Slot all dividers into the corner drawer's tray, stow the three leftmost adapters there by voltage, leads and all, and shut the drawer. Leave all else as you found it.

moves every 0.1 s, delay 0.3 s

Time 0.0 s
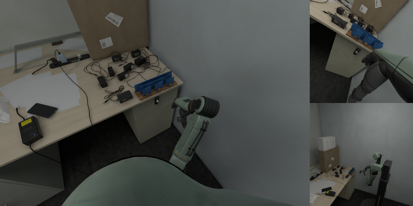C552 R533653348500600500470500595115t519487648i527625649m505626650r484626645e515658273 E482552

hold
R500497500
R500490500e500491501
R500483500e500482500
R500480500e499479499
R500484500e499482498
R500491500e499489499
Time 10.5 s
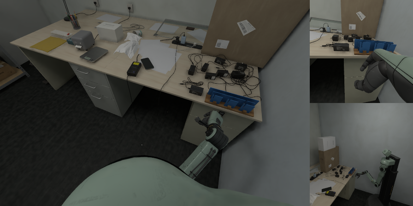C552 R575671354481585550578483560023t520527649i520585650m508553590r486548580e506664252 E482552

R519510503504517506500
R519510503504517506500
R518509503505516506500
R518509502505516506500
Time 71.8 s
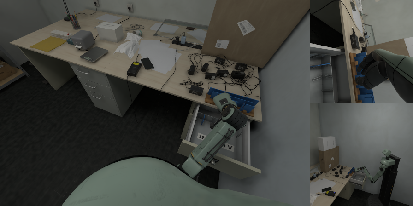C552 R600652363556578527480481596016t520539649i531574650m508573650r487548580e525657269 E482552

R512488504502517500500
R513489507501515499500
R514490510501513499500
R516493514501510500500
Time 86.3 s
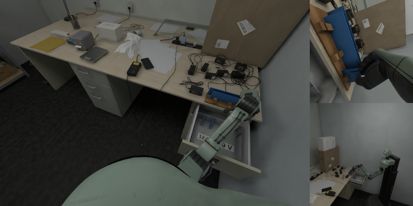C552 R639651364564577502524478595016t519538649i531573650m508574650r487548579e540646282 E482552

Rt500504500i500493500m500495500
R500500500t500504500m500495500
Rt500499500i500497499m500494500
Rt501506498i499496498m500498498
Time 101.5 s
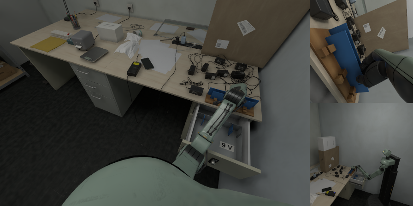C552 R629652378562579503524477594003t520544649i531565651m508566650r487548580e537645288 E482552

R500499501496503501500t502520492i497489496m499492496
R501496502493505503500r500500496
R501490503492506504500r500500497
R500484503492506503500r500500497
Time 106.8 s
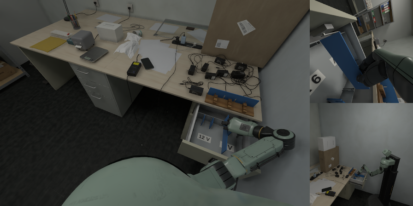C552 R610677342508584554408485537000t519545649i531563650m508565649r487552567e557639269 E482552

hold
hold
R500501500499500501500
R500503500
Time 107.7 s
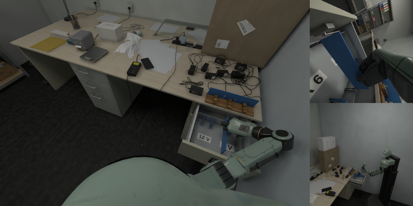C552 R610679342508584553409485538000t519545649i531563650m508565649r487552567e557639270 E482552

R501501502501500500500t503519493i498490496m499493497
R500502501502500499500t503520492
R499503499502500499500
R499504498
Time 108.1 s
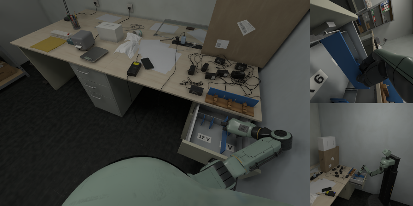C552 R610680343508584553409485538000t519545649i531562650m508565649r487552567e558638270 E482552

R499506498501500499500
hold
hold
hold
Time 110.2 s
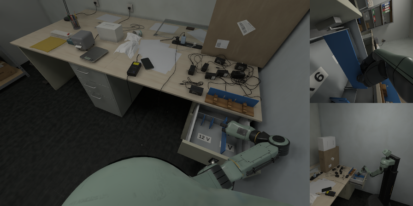C552 R610683343511579560409484537000t519546648i531562650m507565650r487552567e555641267 E482552

R500496499
R500495499501501500500
R500496500501501500500
R500498501
hold
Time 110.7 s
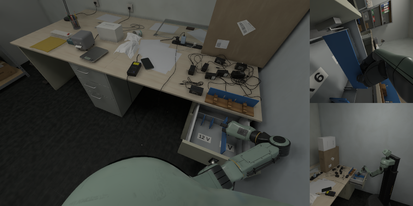C552 R610682342510579561409483537000t519546648i531562650m507565650r487552567e555641267 E482552

Rt503516494i498491496m500493496
Rt502513496i498493497m500495498
hold
hold
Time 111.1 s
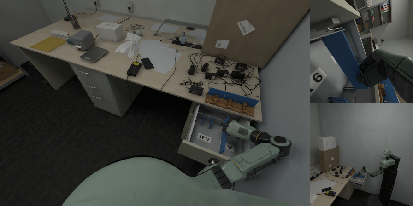C552 R610681342510578561409483538000t519546648i531562650m507565649r487552567e555641267 E482552

R499501500499500499500
R499502500498500498500
R499505500
R499506500
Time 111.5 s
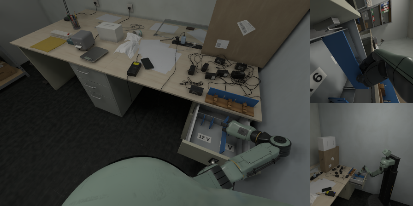C552 R610681342510578561409483538000t519545648i530563650m508565650r487552567e555642267 E482552

R500504500
hold
hold
hold
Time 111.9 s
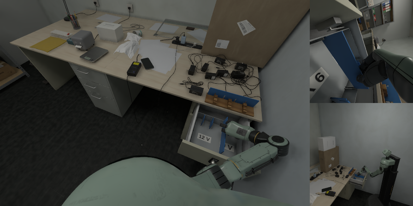C552 R610683342512579560409485538000t519545648i530563650m508565650r487552567e554642267 E482552

R500505500499500500500
R499511500499501499500
R499514501499502498500
R499516501498502497500
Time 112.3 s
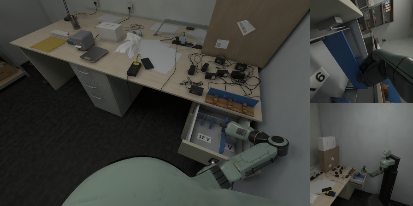C552 R610683342512579560409485538000t519545648i530563650m508565650r487552567e554642267 E482552

R499517500498502497500
R499516500499502497500
R499513500499502498500
R500510500
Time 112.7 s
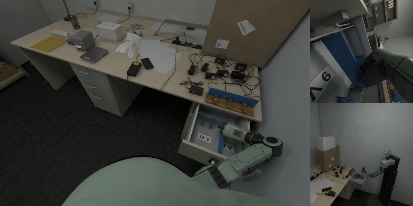C552 R610690343516580557409489541000t519545648i530563650m508565650r487552567e553643267 E482552

R500507500500501499500
R500504499
R500502499
R500501500
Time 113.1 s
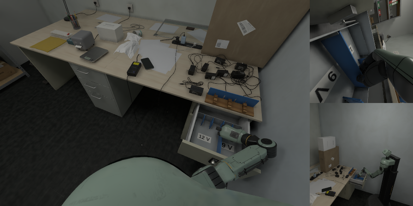C552 R610696343519580556410491543000t519545648i530563650m508565650r487552567e551645267 E482552

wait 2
Rt501507498i499496499m500497499
Rt501500500i500499500m500499500
Rt500499500i500501500m500501500
hold
Rt500499500i500501500m500501500
Ri500501500m500501500
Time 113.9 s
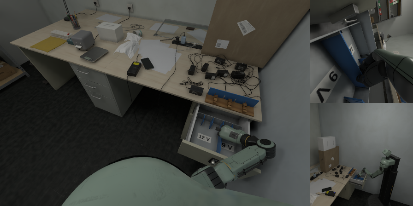C552 R610697343520580556410492543001t519544649i530563651m508565650r487552567e550645267 E482552

Rt500495500i500507500m500506500r500500501
Rt500494500i500510500m500508500r500498505
Ri500508500m500506500r500499506
Rt500499500r500499506
Rr500499506
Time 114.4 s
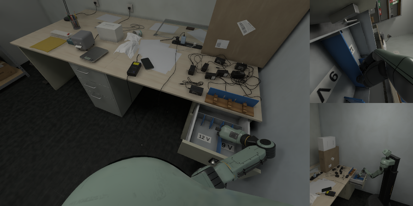C552 R610697343520580556410492543004t519543649i530565650m508567650r487552567e550645266 E482552

Rr500498505
R500496500r500498505
R500488499
R499479497
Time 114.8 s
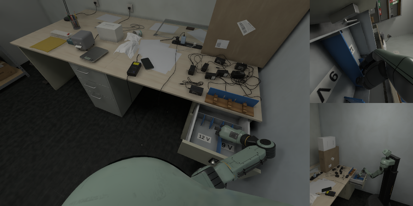C552 R610697343520580556410492543017t519538649i530574650m508574650r487551574e550645266 E482552

R497470495
R496464493500501500500
R496462492499502501500
R496466495499505502500
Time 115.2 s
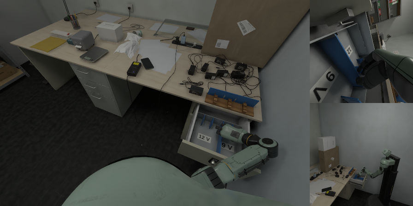C552 R610692342520580556410492543016t519539649i530574650m508574650r487548580e549646266 E482552

R497473500499510502500
R498479505499513502500
R499483508499514503500
R500485509498516503500
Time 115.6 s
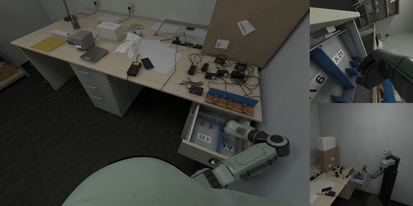C552 R608676339522581554412491547016t519539649i530574650m508574650r487548580e548647265 E482552

R500486509498517503500
R500487510498516503500
R501488511498516502500
R501488511498517502500
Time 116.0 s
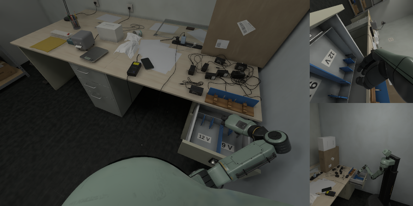C552 R608668341530584546426490566016t519539649i530574650m508574650r487548580e544650265 E482552

R500488511499517503500
R501487511499517503500
R501487511498517502500
R501488511498517502500
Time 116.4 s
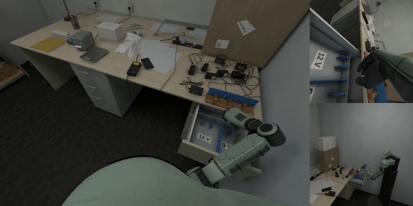C552 R609662346536587534446490583016t519539649i530574650m508574650r487548580e540651267 E482552

R501488511498517502500
R501488511498517502500
R501488511498517503500
R502487511498517503500
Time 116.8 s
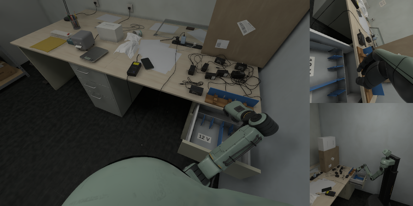C552 R610657350540589522470490595016t519539649i530574650m508574650r487548580e538651270 E482552

R502487511498517502500
R501488512498517502500
R502488512498516502500
R503489513498516502500
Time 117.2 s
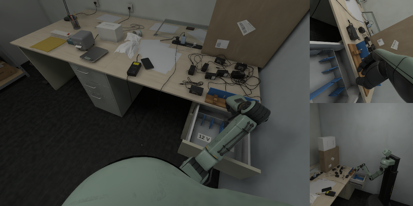C552 R610651354539592508497493600016t519539649i530574650m508574650r487548580e538649276 E482552

R504490515498515502500
R505491519498513502500
R506492523498512502500
R510495530499508501500
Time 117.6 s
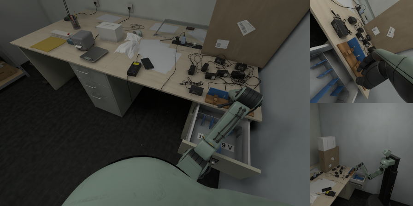C552 R611647358537593496520496598016t519539649i530574650m508574650r487548580e539645285 E482552

R515499539500503500500
R516501541
R514501536
R510501528
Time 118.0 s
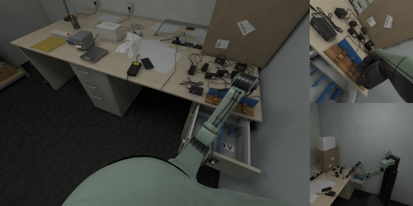C552 R615643369531594486540500592016t519539649i530574650m508574650r487548580e542637295 E482552

R506500518
R504500510
R502501504
R501500502
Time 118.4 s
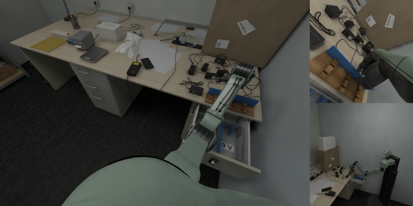C552 R621644385531594485541501591016t519539649i530574650m508574650r487548580e546626304 E482552

hold
hold
hold
hold
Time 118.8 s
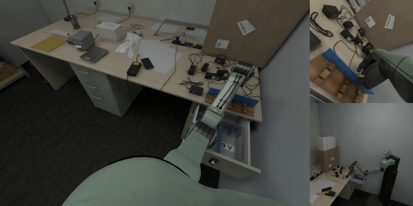C552 R622644388531594486540500591016t519539649i530574650m508574650r487548580e547624306 E482552

hold
R502510500
R505520501
R504521501
R501516501
R499509500
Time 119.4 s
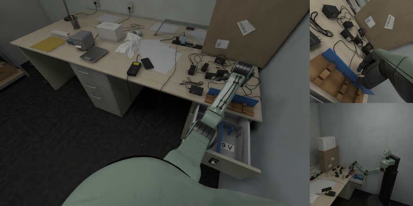C552 R622644388532594487540500592016t519539649i530574650m508574650r487548580e547624305 E482552

hold
hold
Rt500502500i500497500m500498500
Rt500505500i500494500m500495500
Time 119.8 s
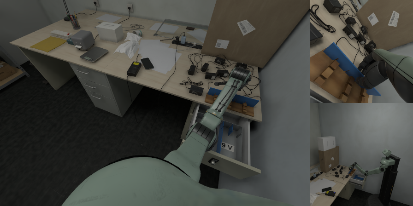C552 R623653389531594486540500592016t519539649i530574650m508574650r487548580e546626304 E482552

Ri500494500
Rt500505500i500493500m500495500
Rt500505500i500493500m500495500
Rt500505500i500494499m500495500
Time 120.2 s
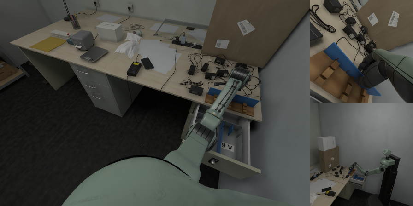C552 R623653389531594486540500592010t519542649i531570651m508571650r487548580e546626304 E482552

Rt501500500i500497499m500495500
Rt501508497i499494498m500498498r500500499
Rt502516494i498491496m500495496r500500497
Rt502523491i497489495m499493495r500500496
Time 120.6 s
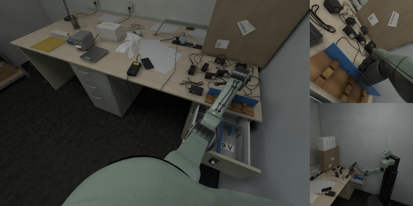C552 R623653389531594486540500592001t519545649i531565651m508566650r487548580e546626304 E482552

Rt502521492
Ri497488496r500500497
Rr500500497
Rr500500497
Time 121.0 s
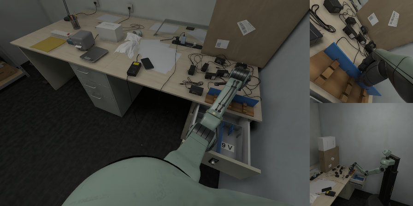C552 R623653389531594486540500592000t519547648i531564650m508565649r487548576e546626304 E482552

Rr500501497
R500498499501499499500i497488495r500501497
R500497499503498498500
R499493499504498498500r500501497
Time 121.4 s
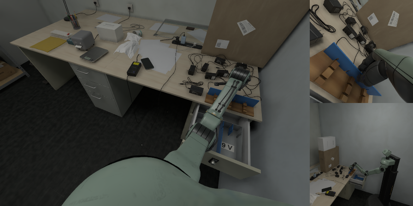C552 R623653389531594487540500592000t519547648i531564651m507565649r487548573e546626304 E482552

R499488499
R500483500
R500476500r500502498
R497478494
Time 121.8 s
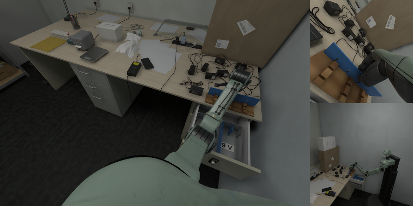C552 R623651388534594491538495592000t519547648i531564651m507565649r487550569e545628303 E482552

R493486484
R487496472500500501500
R481500462
R477503456500500502500
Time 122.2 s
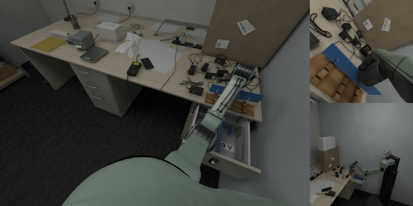C552 R623643387534594491538495592000t519547648i531563650m507565649r487552567e546627303 E482552

R476505455499501503500
R477509457499501503500
R479514461
R485523471499500502500
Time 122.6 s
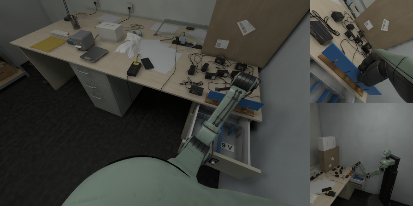C552 R614642369533594493538494592000t519547648i531563650m507565649r487552567e542637294 E482552

R492535485
R497545496
R500549501
R501543503
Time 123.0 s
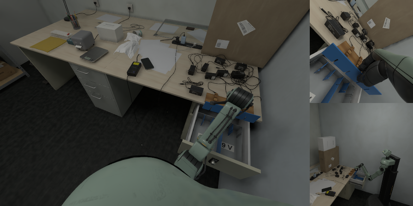C552 R606650355531595493538495592000t519547648i531563650m507565649r487552567e534648283 E482552

R501534503
R501523503
R501515503
R500508502
